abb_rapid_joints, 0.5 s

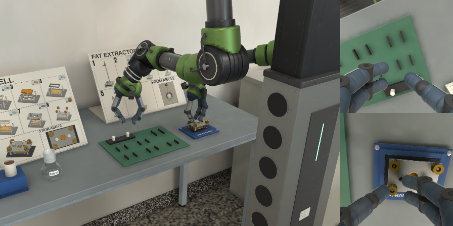R joints -24 -5 81 41 -70 92, 372 -19 66, 1 -1 -100, 17 -99 1, 16, tips 0 -17 145, 12 16 147, -12 16 147. L joints 0 -20 107 -38 -70 -109, 361 285 140, 0 0 -100, 45 89 1, 20, tips 0 19 145, 12 -18 147, -12 -18 147. Torso joints 803. Base. Camera -678 854 681, 75 -53 -40, -57 -82 2
T_ROB_R: MoveAbsJ [-23.9,-4.6,80.7,40.9,-70.1,91.7], vmax, fine, tool0;
T_ROB_R: g_MoveTo 15.6;
T_ROB_R: Set_thumb [0.0,-16.8,145.5];
T_ROB_R: Set_index [11.5,15.5,146.7];
T_ROB_R: Set_middle [-11.5,16.1,146.5];
T_ROB_L: MoveAbsJ [0.0,-19.8,106.6,-37.8,-70.5,-108.8], vmax, fine, tool0;
T_ROB_L: g_MoveTo 19.6;
T_ROB_L: Set_thumb [0.0,18.8,145.4];
T_ROB_L: Set_index [11.5,-17.9,146.6];
T_ROB_L: Set_middle [-11.5,-17.8,146.5];
Set_torso [803.4];
Set_base [0.0,0.0,0.0];

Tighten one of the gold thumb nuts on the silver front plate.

T_ROB_R: MoveAbsJ [-27.6,9.7,63.9,22.3,-107.2,34.3], vmax, fine, tool0;
T_ROB_R: g_MoveTo 16.0;
T_ROB_R: Set_thumb [0.0,-17.1,145.6];
T_ROB_R: Set_index [11.5,15.9,146.8];
T_ROB_R: Set_middle [-11.5,16.5,146.6];
T_ROB_L: MoveAbsJ [0.0,-19.9,106.6,-37.8,-70.4,-108.8], vmax, fine, tool0;
T_ROB_L: g_MoveTo 19.4;
T_ROB_L: Set_thumb [0.0,18.9,145.4];
T_ROB_L: Set_index [11.5,-17.2,146.3];
T_ROB_L: Set_middle [-11.5,-17.9,146.5];
